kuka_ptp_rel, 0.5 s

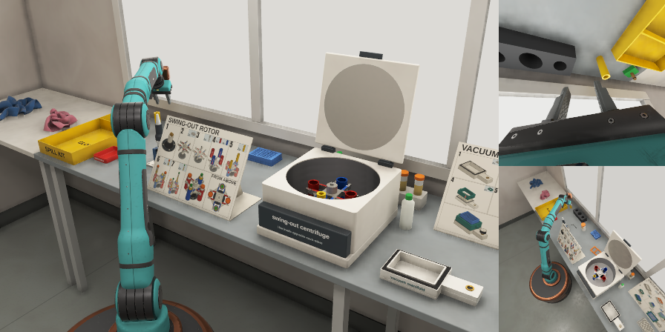R joints -49 21 70 -5 57 9, 677 686 1020, 39 34 -85, -66 75 0, 45. Base. Camera -558 -1258 1773, 60 67 -44, 73 -68 -3

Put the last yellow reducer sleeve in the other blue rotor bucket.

PTP_REL {A1 -2.41, A2 7.06, A3 -5.97, A4 -2.59, A5 -3.48, A6 4.32}
